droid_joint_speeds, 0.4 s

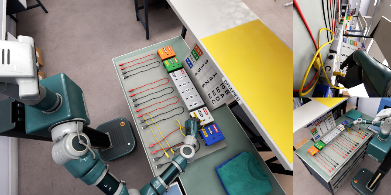R joints 33 57 -45 87 127 -27 -129, 637 -226 895, 83 11 -55, 0 98 20, 9, tips 15 30 124, 15 64 126, 6 44 74, -10 40 66, -21 39 59. Torso joints 706. Base. Camera 334 -294 1723, 9 37 -92, 93 -36 -5

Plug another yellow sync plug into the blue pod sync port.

[0.81, 0.33, -0.66, 0.26, -0.51, -0.30, 1.34, 0.90, 0.000, 0.000, 0.000, 0.000, 0.000, 0.000, 0.000, 0.000, 0.000, 0.000, 0.000, 0.000, 0.000, 0.000, 0.000, -0.001, 0.000, 0.000, 0.000]
